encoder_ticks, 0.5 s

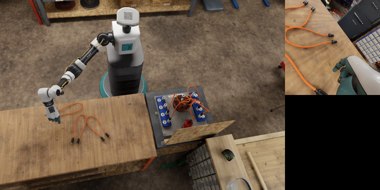R joints 61 49 65 53 -89 -37, 579 -586 894, 3 -10 -99, 95 30 0, 47, tips 15 5 123, 15 89 124, 6 44 74, -10 40 66, -21 39 60. Torso joints 204. Base. Camera 1199 -224 2387, -42 17 -89, 19 98 10
2742,2606,2784,2646,1040,1627,47,15,5,123,15,89,124,6,44,74,-10,40,66,-21,39,60,204,0,0,2048

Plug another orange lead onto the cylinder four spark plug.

2656,2642,2825,2706,1085,1641,47,15,4,123,15,89,124,7,44,73,-10,40,67,-21,39,60,204,0,0,2048
